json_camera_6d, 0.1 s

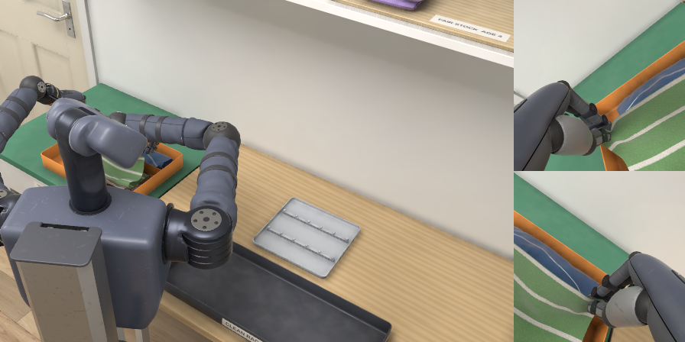R -360 -71 1749, -11 65 75, 47 -64 61, 0, tips 16 42 125, 22 50 126, 7 48 127, -12 47 121, -28 50 109. L -574 -168 1853, 5 69 73, -57 62 -54, 0, tips 16 -42 125, 23 -52 126, 7 -47 126, -13 -47 122, -28 -49 109. Camera 1183, 5 -78 -62
{"right": {"position": [-0.360, -0.071, 1.749], "rotation": [-0.878, -0.420, 0.232, 0.466, -0.636, 0.615], "gripper": 0.000, "thumb": [0.016, 0.042, 0.125], "index": [0.022, 0.050, 0.126], "middle": [0.007, 0.048, 0.127], "ring": [-0.012, 0.047, 0.121], "little": [-0.028, 0.050, 0.109]}, "left": {"position": [-0.574, -0.168, 1.853], "rotation": [0.823, 0.381, -0.422, -0.566, 0.620, -0.544], "gripper": 0.000, "thumb": [0.016, -0.042, 0.125], "index": [0.023, -0.052, 0.126], "middle": [0.007, -0.047, 0.126], "ring": [-0.013, -0.047, 0.122], "little": [-0.028, -0.049, 0.109]}}

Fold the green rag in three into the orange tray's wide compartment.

{"right": {"position": [-0.358, -0.070, 1.753], "rotation": [-0.877, -0.421, 0.232, 0.468, -0.637, 0.613], "gripper": 0.000, "thumb": [0.019, 0.074, 0.108], "index": [0.019, 0.031, 0.117], "middle": [0.005, 0.038, 0.121], "ring": [-0.012, 0.048, 0.121], "little": [-0.028, 0.049, 0.109]}, "left": {"position": [-0.572, -0.168, 1.858], "rotation": [0.822, 0.387, -0.417, -0.566, 0.624, -0.538], "gripper": 0.000, "thumb": [0.019, -0.076, 0.108], "index": [0.018, -0.030, 0.116], "middle": [0.005, -0.038, 0.120], "ring": [-0.013, -0.047, 0.122], "little": [-0.028, -0.050, 0.109]}}
